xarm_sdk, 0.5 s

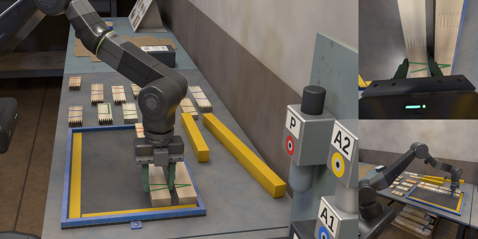R 574 -459 27, 0 0 -100, 100 1 0, 48. Base. Camera 446 -1389 619, 17 90 -41, 98 -17 2
arm.set_servo_cartesian([573.9, -459.1, 26.5, -179.8, -0.2, 90.4])
arm.set_gripper_position(372)
base.move(0.0, 0.0, 0.0)

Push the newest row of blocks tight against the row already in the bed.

arm.set_servo_cartesian([556.3, -418.9, 57.0, -179.8, -0.2, 90.4])
base.move(0.0, -0.2, 0.0)
